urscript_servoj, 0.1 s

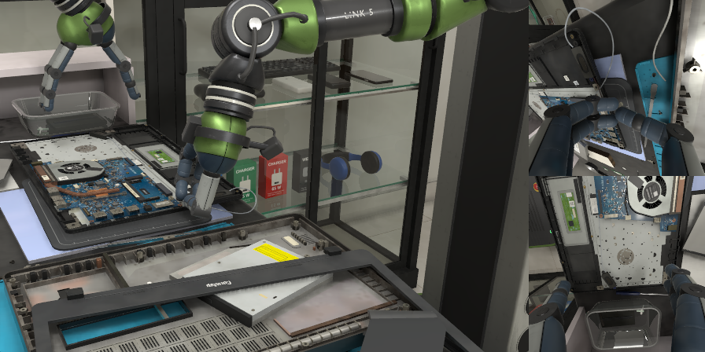R joints 4 46 30 -3 -116 -4, 629 -261 99, 0 0 -100, 100 0 0, 126, tips 0 -75 146, 12 74 147, -12 74 147. L joints -13 16 68 -19 -67 -84, 609 75 31, 17 -43 -89, 35 87 -35, 0, tips 0 7 129, 12 -7 131, -12 -5 130. Torso joints 686. Camera 932 788 378, -49 -79 -37, -86 51 3
servoj([0.0648, 0.8013, 0.5226, -0.0456, -2.0202, -0.0694]) # right
rq_move(0) # right
set_thumb([0.000, -0.075, 0.146]) # right
set_index([0.012, 0.074, 0.147]) # right
set_middle([-0.012, 0.074, 0.147]) # right
servoj([-0.2346, 0.2802, 1.1890, -0.3374, -1.1746, -1.4690]) # left
rq_move(255) # left
set_thumb([0.000, 0.007, 0.129]) # left
set_index([0.012, -0.007, 0.131]) # left
set_middle([-0.012, -0.005, 0.130]) # left
set_torso([0.686])

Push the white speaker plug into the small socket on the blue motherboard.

servoj([0.0649, 0.8024, 0.5203, -0.0456, -2.0190, -0.0694]) # right
servoj([-0.2720, 0.3319, 1.1307, -0.3577, -1.1751, -1.5881]) # left
set_index([0.012, -0.004, 0.130]) # left
